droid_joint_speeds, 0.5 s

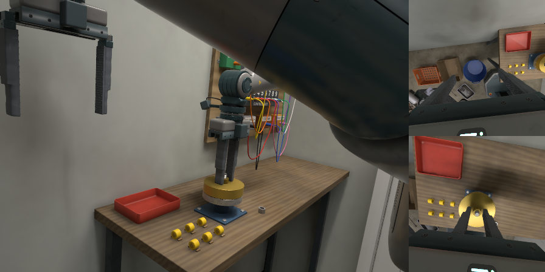R joints 105 28 -103 115 -81 79 -94, 522 -83 102, 0 0 -100, -3 -100 0, 36. L joints 124 49 -106 95 113 -98 45, 588 330 292, 0 0 -100, 0 -100 0, 128. Torso joints 572. Base. Camera 125 545 349, 60 -78 -18, -78 -62 9

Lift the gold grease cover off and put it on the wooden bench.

[0.04, 0.00, 0.03, -0.01, 0.06, 0.04, -0.02, 1.00, 0.00, 0.00, 0.00, 0.00, 0.00, 0.00, 0.00, 0.00, 0.000, 0.000, 0.000, 0.000]
